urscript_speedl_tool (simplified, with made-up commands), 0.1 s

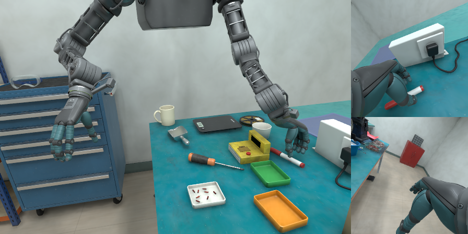R -277 268 515, 7 99 -11, -26 -9 -96, 96, tips 15 -12 123, 21 106 124, 4 106 125, -13 107 122. L 393 397 639, 3 98 -17, -90 -5 -44, 40, tips 15 -19 124, 21 -74 125, 4 -75 125, -12 -75 122. Base. Camera 1196, -2 35 93, 100 6 0

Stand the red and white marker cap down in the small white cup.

right: speedl(in_tool([0.000, 0.000, 0.000, 0.00, 0.00, 0.00]), a=5)
right: rq_move(0)
right: set_thumb([0.000, 0.000, 0.000])
right: set_index([0.000, 0.000, 0.000])
right: set_middle([0.000, 0.000, 0.000])
right: set_ring([0.000, 0.000, 0.000])
left: speedl(in_tool([0.004, -0.001, 0.020, 0.00, 0.00, 0.00]), a=5)
left: rq_move(149)
left: set_thumb([0.000, 0.000, 0.000])
left: set_index([0.000, 0.000, 0.000])
left: set_middle([0.000, 0.000, 0.000])
left: set_ring([0.000, 0.000, 0.000])
set_base([0.000, 0.000, 0.00])
